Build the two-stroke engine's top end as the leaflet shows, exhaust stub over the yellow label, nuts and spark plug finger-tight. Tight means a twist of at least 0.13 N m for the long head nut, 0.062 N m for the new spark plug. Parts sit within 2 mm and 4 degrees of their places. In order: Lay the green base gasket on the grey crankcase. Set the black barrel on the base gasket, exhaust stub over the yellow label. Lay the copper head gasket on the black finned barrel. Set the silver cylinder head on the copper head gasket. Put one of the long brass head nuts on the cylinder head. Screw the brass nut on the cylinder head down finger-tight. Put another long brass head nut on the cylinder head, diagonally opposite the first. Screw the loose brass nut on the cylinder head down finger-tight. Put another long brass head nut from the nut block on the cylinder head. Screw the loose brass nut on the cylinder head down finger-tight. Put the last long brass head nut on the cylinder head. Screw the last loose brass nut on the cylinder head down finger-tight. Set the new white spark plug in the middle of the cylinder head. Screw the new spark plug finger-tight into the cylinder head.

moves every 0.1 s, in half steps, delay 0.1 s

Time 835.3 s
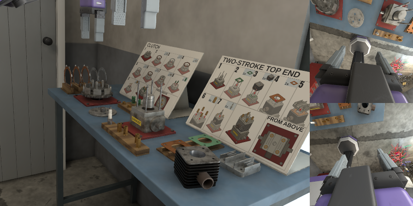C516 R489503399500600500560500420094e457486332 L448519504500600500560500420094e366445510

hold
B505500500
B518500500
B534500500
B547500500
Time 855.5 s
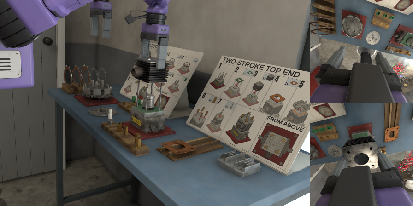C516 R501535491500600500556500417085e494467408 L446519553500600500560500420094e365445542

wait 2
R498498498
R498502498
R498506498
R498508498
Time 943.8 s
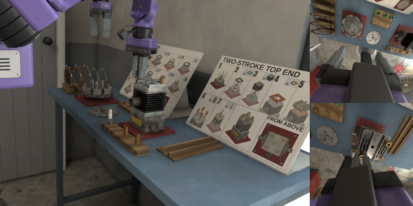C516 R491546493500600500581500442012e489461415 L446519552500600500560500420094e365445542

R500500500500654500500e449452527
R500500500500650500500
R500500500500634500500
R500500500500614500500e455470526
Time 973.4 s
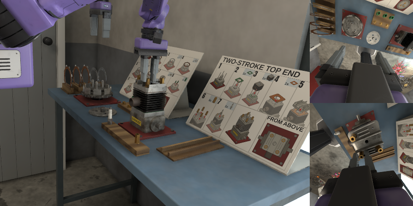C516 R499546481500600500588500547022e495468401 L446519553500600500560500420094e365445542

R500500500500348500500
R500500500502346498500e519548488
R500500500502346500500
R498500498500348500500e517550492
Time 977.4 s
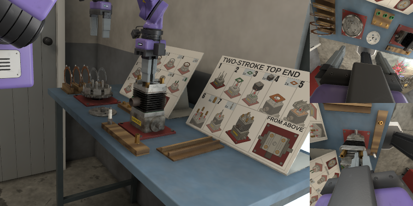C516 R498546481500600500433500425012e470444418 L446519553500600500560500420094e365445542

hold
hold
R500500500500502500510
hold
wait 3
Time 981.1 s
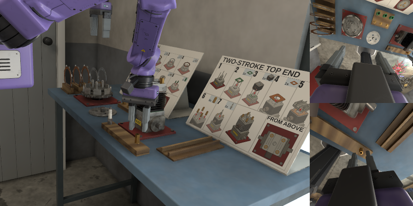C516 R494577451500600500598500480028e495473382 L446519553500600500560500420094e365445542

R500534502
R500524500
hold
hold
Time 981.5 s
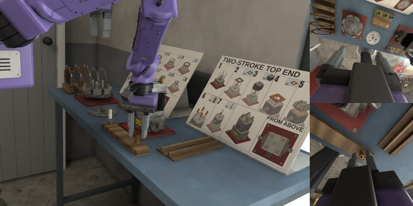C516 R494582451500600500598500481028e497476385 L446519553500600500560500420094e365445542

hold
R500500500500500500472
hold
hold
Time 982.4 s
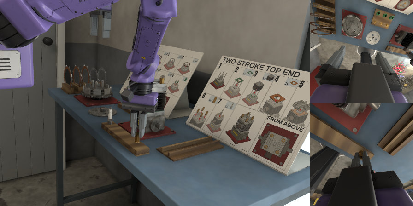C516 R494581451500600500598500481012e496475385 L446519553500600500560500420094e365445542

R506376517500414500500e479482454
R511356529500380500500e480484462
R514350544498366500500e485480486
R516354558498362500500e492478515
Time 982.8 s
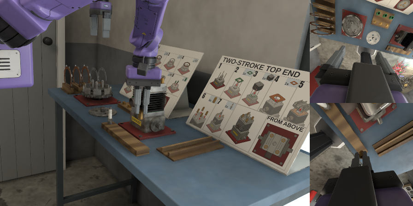C516 R495561454500600501596499527012e493472378 L446519552500600500560500420094e365445542

R519358572498360500500e500476538
R519368586498360500500e506476561
R518380600500360500500e510480581
R518402618500360500500e513490606
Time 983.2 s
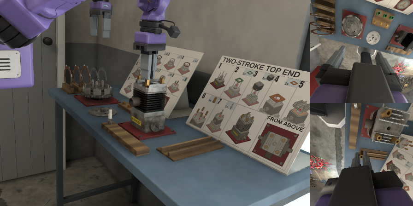C516 R498538466500600500549500587012e492468382 L446519553500600500560500420094e365445542

R517428632500362500500e516504622
R514468638500370500500
R513502632502378500500
R509536609502394500500
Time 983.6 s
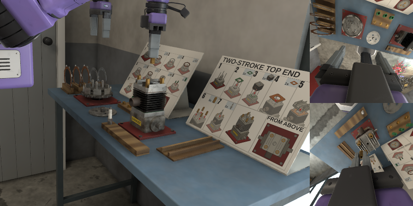C516 R501527486500600499475501597012e494467401 L446519553500600500560500420094e365445542

R508556583502408500500
R505572551502430500500e515562548
R503576528502448500500e517562528
R501560512502470500500e513544509
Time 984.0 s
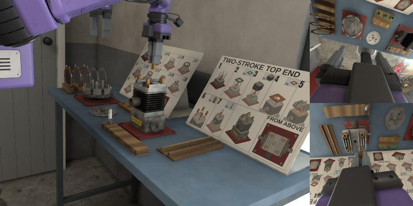C516 R502536500500600499431501573012e496475416 L446519553500600500560500420094e365445542

hold
hold
hold
hold
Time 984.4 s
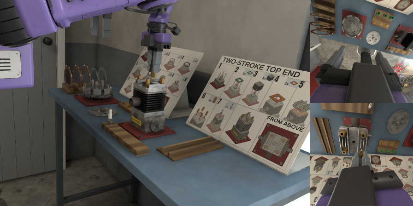C516 R502542501500600500425500566012e498481417 L446519553500600500560500420094e365445542

hold
R500502500
R500506500
R500510500
R500512500
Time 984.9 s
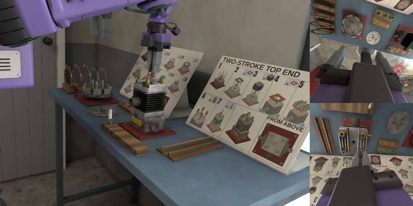C516 R502542501500600500425500566012e498481417 L446519553500600500560500420094e365445542

R500512500
R500512500
R500512500
R500512500
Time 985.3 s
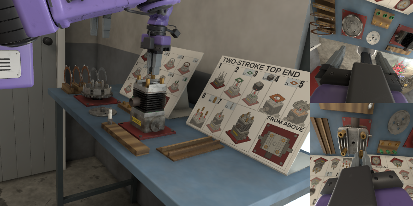C516 R502544501500600500425500566012e498482417 L446519553500600500560500420094e365445542

R500510500
hold
hold
hold
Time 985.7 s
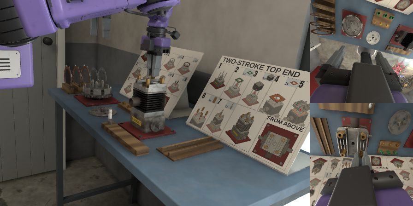C516 R502545501500600500425500566012e498482417 L446519553500600500560500420094e365445542

R500504498500548500500
R500502498500596500500e492474501
R500502498500634500500
R500502500500648500500
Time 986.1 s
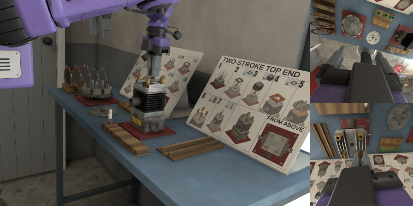C516 R502545501500600500440500580012e498481418 L446519553500600500560500420094e365445542

R500502500500652500500e479454510
R500502500500652500500
R500502500500652500500
R500502500500652500500e473456513
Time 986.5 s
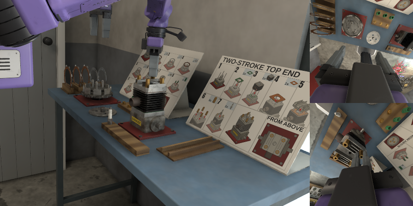C516 R502545501500600500520500598012e495473419 L446519552500600500560500420094e365445542

R500502500500652502500
R500502500500652502500
R500502500500652502500
R500500500500652500500e461458524
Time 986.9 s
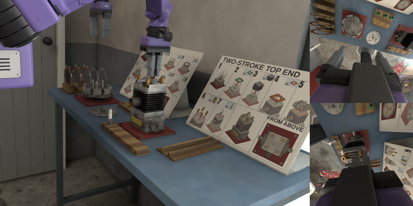C516 R502545501500600500588500548012e490466421 L446519553500600500560500420094e365445542

R500500500498650500500
R500500500500650500500
R500500500500650502500
R500500500500652500500e451466531
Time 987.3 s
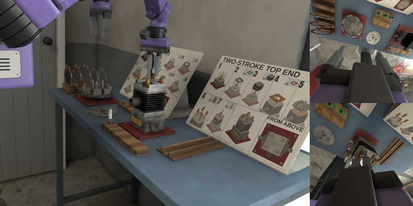C516 R502545501500600500594500465012e483459425 L446519553500600500560500420094e365445542

R500500500500652500500
R500500500500652500500
R500500500500652500500
R500500500500652500500
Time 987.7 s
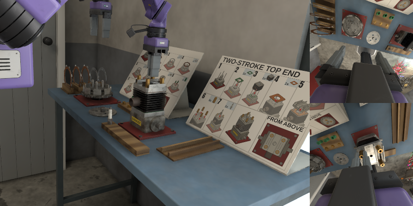C516 R502545501500600500534500406012e474453431 L446519553500600500560500420094e365445542

R500500500500652500500e446486537
R500500500500644500500
R500500500500602500500
R500500498500548500510
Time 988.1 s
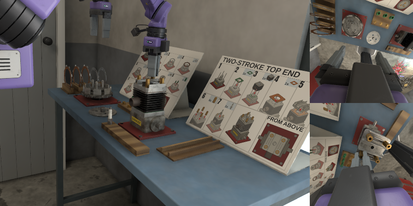C516 R502545501500600500451500413012e465450437 L446519553500600500560500420094e365445542

R500500498500472500500
R500500498500410500500
R500500500500368500500
R502500500500352500500e556514462
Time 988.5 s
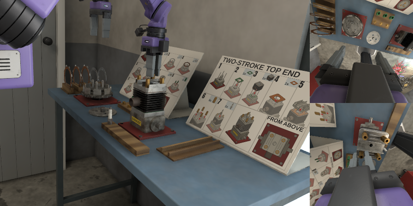C516 R502545501500600500447500415022e465450437 L446519553500600500560500420094e365445542

R502500500500348498500
R500500500500346498500
R500500500500346498500e556528462
R500500500500346500500
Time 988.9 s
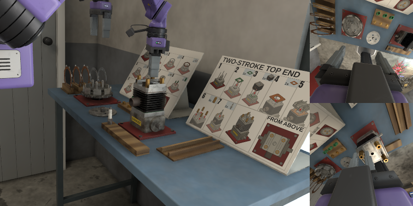C516 R502545501500600500530500404022e473453431 L446519553500600500560500420094e365445542

R500500500500348500500
R502498500500348500500e551540469
R500498500500348500500
R500500500500348498500
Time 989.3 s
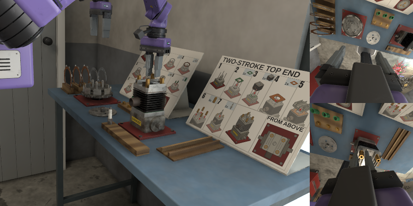C516 R502545501500600500592500462022e482458426 L446519553500600500560500420094e364445542

R500500500500348498500e541544476
R500500500500348498500
R500500500500348500500
R500500498500348500500e534550483
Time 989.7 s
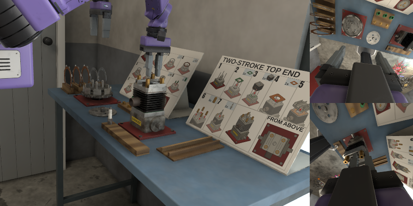C516 R502545501500600500589500546022e489465421 L446519553500600500560500420094e365445542

R500500500500348500500
R500500500500346498500
R500500500500346498500e525548489
R500502500500346498500
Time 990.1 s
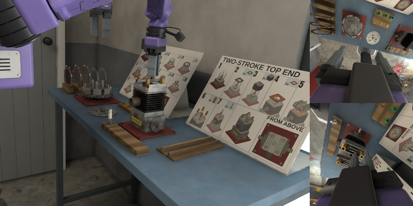C516 R502545501500600500522500597022e494473419 L446519553500600500560500420094e365445542

R500502498500348500500
R500502500500348500500e517546492
R500500500500348500500
R500500500500356500500e514550497
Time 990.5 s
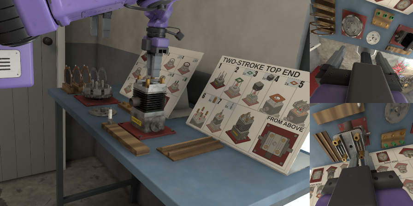C516 R502545501500600500439500580022e498480417 L446519553500600500560500420094e365445542

R500500500500396500500
R500500500500450500478
R500500500500528500500
R500500500500590500500
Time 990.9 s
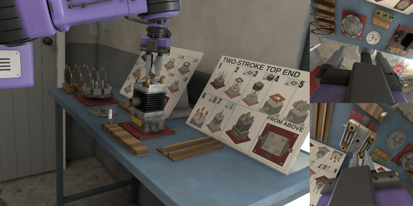C516 R502545501500600500404500526013e500487417 L446519553500600500560500420094e365445542

R500500500500632500500e488458503
R500500500500648500500
R500500500500652500500e483454504
R500500500500654500500
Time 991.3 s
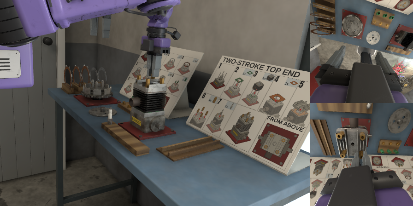C516 R502545501500600500435500576012e498481417 L446519553500600500560500420094e365445542

R500500500500654500500e481456508
R500500498498654500500
R500500498498652500500
R500500498500652502500e472456515
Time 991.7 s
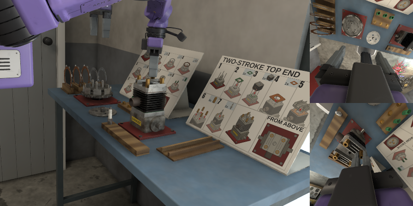C516 R502546501500600501517499599012e495474419 L446519553500600500560500420094e365445542

R500500498500652500500
R500500498500654502500e468458519
R500500498500654502500
R500500498498654502500e461458524
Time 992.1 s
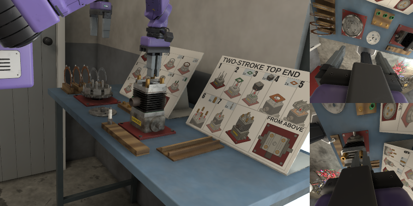C516 R502546501500600501586499551012e490466421 L446519553500600500560500420094e365445542

R500500498498652502500
R500500498498652502500
R500500498500652500500e453462529
R500500498500654500500
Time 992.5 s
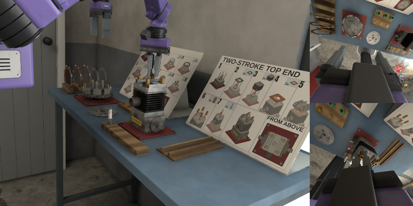C516 R502546501500600500594500467012e483459425 L446519553500600500560500420094e365445542

R500500498500654500500
R500500498500654500500e446472535
R500500498500652500500
R500500498500652500500
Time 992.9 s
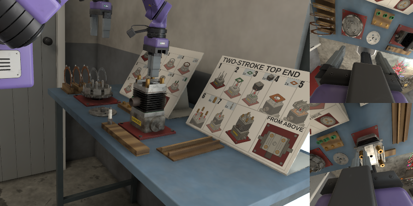C516 R502546501500600500535500406012e474453431 L446519553500600500560500420094e365445542

R500500500500652500500
R500500500500646500500
R500500500500604500500e465494527
R500500500500558500500
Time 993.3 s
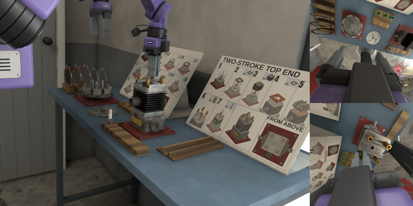C516 R502546501500600500451500413012e465450437 L446519553500600500560500420094e365445542

hold
hold
hold
hold
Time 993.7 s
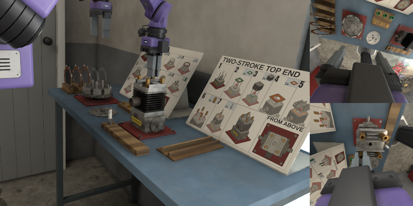C516 R502546501500600500431500428012e463450438 L446519553500600500560500420094e365445542

R500500500500450500510
R500500500500402500500
R500500500500362500500
R500500498500350500500e556514462
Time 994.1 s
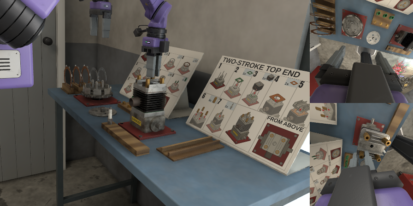C516 R502546501500600500456500410022e465450437 L446519553500600500560500420094e365445542

R500498498500348498500
R500500500500348498500
R500498500500348498500e556530464
R500500500500348500500
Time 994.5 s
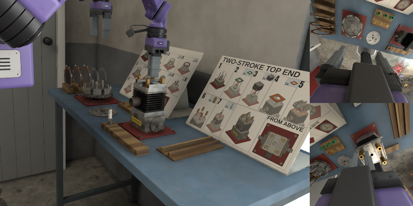C516 R502546501500600500540500408022e474453431 L446519553500600500560500420094e365445542

R500500500500348500500
R500500500500348500500
R500500500500348498500e547542473
R500500500500348498500
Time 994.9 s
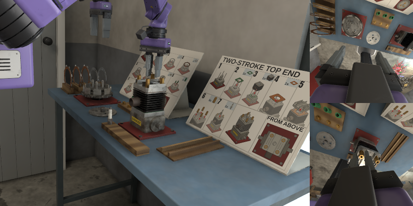C516 R502546501500600500596500472022e482458426 L446519553500600500560500420094e364445542

R500500500500348498500
R500500500500346500500e538546478
R500500498498346500500
R500500498500348500500e534550481
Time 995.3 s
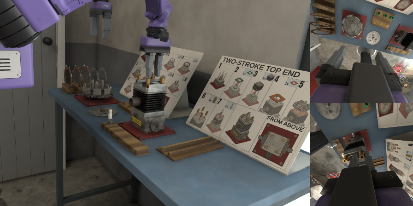C516 R502546501500600500583500555022e489465421 L446519553500600500560500420094e364445542

R500500500500348498500
R500500500500348498500e528550485
R500500500500348498500
R500500500500348500500
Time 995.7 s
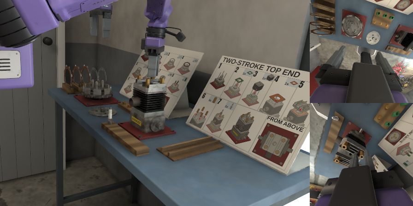C516 R502546501500600500511500599022e494473419 L446519553500600500560500420094e364445542

R500500500500346500500e521550492
R500500500500346500500
R500502500500346500500
R500502500500356500500e513544495
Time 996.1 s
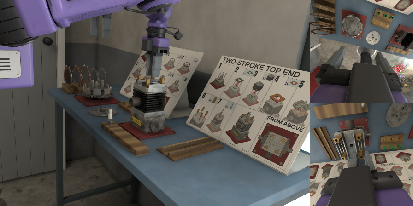C516 R502545501500600500431500572022e498481417 L446519553500600500560500420094e365445542

R500500500500396500500
R500500500500452500478
R500500500500528500500
R500500500500590500500e494476501
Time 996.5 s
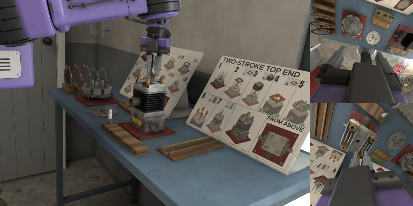C516 R502546501500600500404500527013e500487417 L446519553500600500560500420094e365445542

R500500500500632500500
R500500500500648500500
R500500500500652500500e483454504
R500500500500654500500
